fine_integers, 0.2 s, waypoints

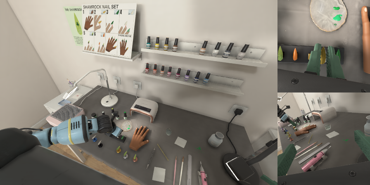R 345 -383 162, 57 82 -7, 82 -57 -9, 110. L 443 283 53, 40 -7 -91, -24 -97 -3, 12. Base. Head 19 38. Camera 113 28 692, 75 26 -61, 32 -95 0
34475,-38312,16229,-17243,-8081,-15304,11000,44313,28323,5342,30272,-3719,6514,1175,0,0,0,3299,6605

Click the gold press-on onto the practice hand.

34487,-38332,16193,-17246,-8073,-15296,11000,44405,23239,5842,29625,-5895,6407,952,-3,18,-1,3283,6620
